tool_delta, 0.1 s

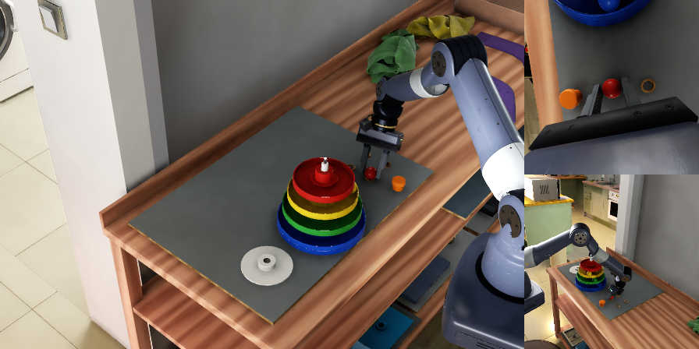R 288 1244 1472, -20 92 -35, -87 0 49, 37. Base. Camera 1280, 0 65 76, 100 0 0

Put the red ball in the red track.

R499501500500500500494
